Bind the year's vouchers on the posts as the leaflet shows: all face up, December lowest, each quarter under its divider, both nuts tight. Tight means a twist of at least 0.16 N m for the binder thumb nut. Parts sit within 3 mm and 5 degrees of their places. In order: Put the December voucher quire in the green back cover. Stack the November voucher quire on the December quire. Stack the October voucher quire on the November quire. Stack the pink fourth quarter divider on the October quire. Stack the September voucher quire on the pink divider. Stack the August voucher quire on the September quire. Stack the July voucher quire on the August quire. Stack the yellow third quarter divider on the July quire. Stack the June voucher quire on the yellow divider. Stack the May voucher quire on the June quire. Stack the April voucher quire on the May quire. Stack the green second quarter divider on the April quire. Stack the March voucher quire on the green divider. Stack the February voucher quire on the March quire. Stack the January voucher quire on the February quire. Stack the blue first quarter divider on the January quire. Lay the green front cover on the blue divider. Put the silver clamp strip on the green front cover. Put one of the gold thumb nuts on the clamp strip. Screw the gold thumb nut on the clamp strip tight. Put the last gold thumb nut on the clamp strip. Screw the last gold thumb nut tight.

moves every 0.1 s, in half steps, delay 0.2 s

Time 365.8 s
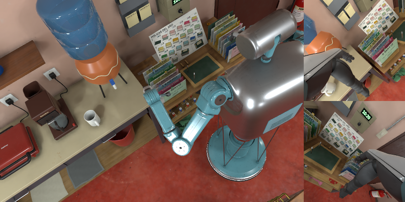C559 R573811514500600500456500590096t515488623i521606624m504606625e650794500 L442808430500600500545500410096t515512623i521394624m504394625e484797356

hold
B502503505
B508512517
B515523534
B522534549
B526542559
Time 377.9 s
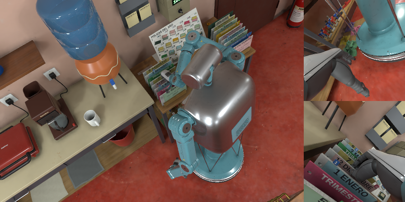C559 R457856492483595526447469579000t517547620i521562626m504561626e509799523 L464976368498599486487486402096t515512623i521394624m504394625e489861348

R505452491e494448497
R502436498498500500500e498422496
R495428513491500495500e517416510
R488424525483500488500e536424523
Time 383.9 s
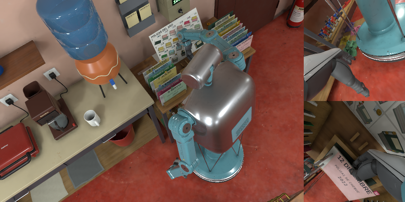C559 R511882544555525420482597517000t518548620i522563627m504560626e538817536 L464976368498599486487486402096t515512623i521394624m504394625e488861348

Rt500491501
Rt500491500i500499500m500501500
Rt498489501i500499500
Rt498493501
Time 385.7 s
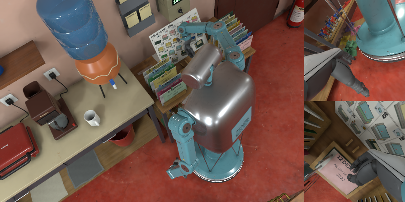C559 R509870550550547428470588537017t516530623i522563627m504561626e550807542 L464976368498599486487486402096t515512623i521394624m504394625e488861348

R538402517523504514500
R546406522526504516500
R555418529528502518500
R564430538528502518500
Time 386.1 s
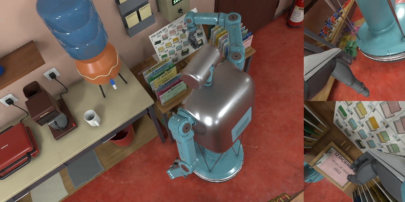C559 R516850553542566437463575554018t515529624i522563627m504561626e570795544 L464976368498599486487486402096t515512623i521394624m504394625e488861348

R572444546528502518500
R577456551528500518500
R581466553528500518500
R581472555528500520500
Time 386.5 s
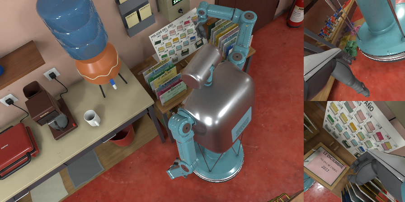C559 R529837562531583453455556569018t515529624i522563627m504561626e589790540 L464976368498599486487486402096t515512623i521394624m504394625e488861348

R584476557528500520500
R584476557528500518500
R583478553530500517500
R585482546530500519500e563516444
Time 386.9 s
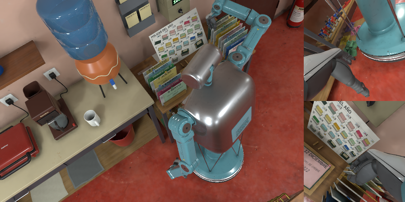C559 R546831575518594472448534579018t515529624i522563627m504561626e607791530 L464976368498599486487486402096t515512623i521394624m504394625e488861348

R582486537530500521500e562524436
R577494527530500521500
R567506506532500519500 L500500500
R557514487530500519500
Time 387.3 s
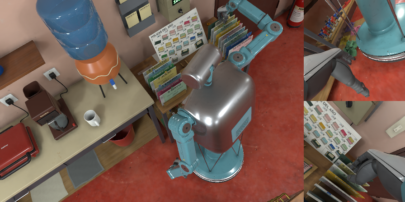C559 R563827585504600493445508583018t515529624i522563627m504561626e620794518 L464976368498599486487486402096t515512623i521394624m504394625e489861348

R544516480526500518500
R531514483517500512500
R515510491509500505500
hold
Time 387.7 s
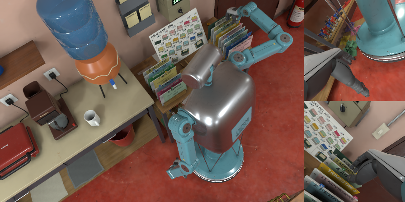C559 R574830583491599514446484582018t515529624i522563627m504561626e631800500 L464976368498599486487486402096t515512623i521394624m504394625e488861348

hold
hold
R504522498504500504500t500505500i500495499m500497499e505520486
R507546493511500507500
R507556489513500509500t500505500
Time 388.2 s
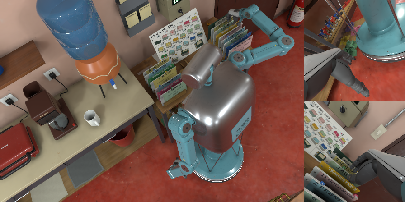C559 R575831583490598516446481582018t515529624i522563627m504561626e632802496 L464976368498599486487486402096t515512623i521394624m504394625e488861348

R507554489513500509500t500501500i499497499
R503546494t501505498i499495498m500498499
R502540498504500504500t501500500i500499500m501500500
R500534500t500503499i500498499m500499499
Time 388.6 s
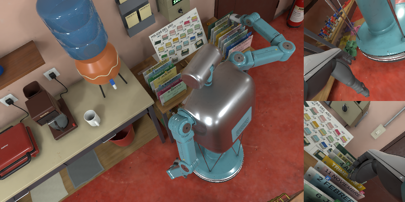C559 R576841581484596524447471580009t515534624i521558626m504558625e634807489 L464976368498599486487486402096t515512623i521394624m504394625e488861348

R502528498t500506498i500496498m500498499e498514496
R500522498t501509497i500494498m500497499
R500518500i500497499
R500516500
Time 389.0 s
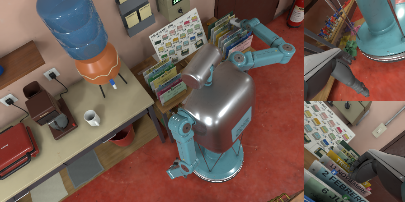C559 R577848581483595526448469579002t516538623i521554624m504556624e634809487 L464976368498599486487486402096t515512623i521394624m504394625e488861348

R500514500t500497502i500503501m500502501
R502518498t499493503i500505502
R504522498t500497501i500502501m500501501
Rt500502499i500500501m500499500
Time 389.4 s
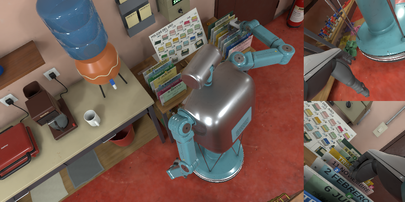C559 R576851581482595527448468579000t516541622i521553624m504555624e634810487 L465976368498599486487486402096t515512623i521394624m504394625e489861348

Rt500503499i500498499m500500499
Rt500501500m500499500
Rt500500501
Rt501508499i500499500
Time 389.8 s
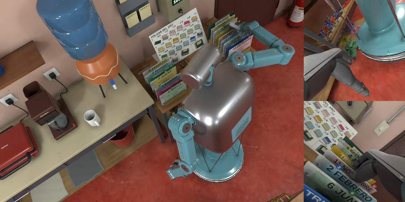C559 R577854581483595526448469579003t515538623i521555625m504556625e634810487 L464976368498599486487486402096t515512623i521394624m504394625e489861348

Rt503519492
Rt503517492
Rt502513494i500496499m500497499
Rt501508496i499493498m500494497
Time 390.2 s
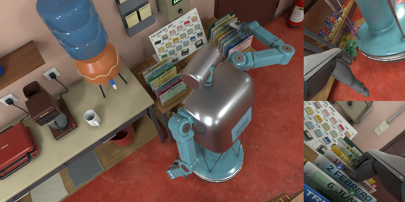C559 R577854581483595526448469579001t516541623i521557625m504557626e634810487 L464976368498599486487486402096t515512623i521394624m504394625e489861348

Rt501507497
hold
Ri500495498m501495498
hold
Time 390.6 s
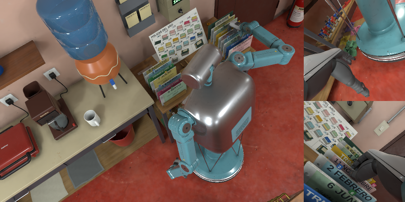C559 R577854581483595526448469579000t516543622i521558626m504558626e634810487 L464976368498599486487486402096t515512623i521394624m504394625e489861348

hold
Rt502513495
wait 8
R502486496
R503470494
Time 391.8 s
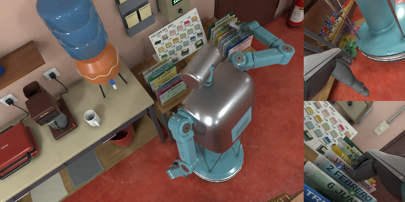C559 R577854581483595526448469579000t517544622i521559626m504559626e634810487 L464976368498599486487486402096t515512623i521394624m504394625e489861348

R504450496
R500436500498500498500e502486504
R491426511489500493500e497478532
R482422522481500488500
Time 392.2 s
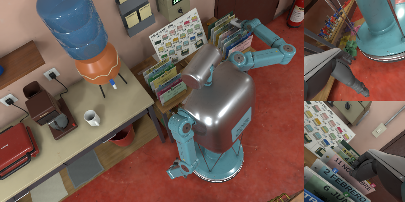C559 R577846580483595526448469579000t517544622i521559626m504559626e634809486 L464976368498599486487486402096t515512623i521394624m504394625e489861348

R473426533474500482500
R467432537472500480500
R465436537470500479500
R465440535468500479500
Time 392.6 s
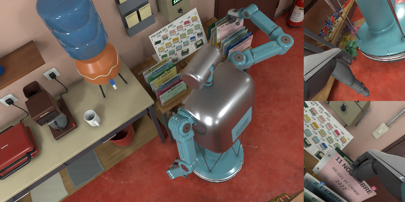C559 R574830584492599511445486583000t518545622i522560626m504558626e632801498 L464976368498599486487486402096t515512623i521394624m504394625e488861349

R460450524468500479500
R455462510470500479500
R447480491470500477500
R439498473470500477500
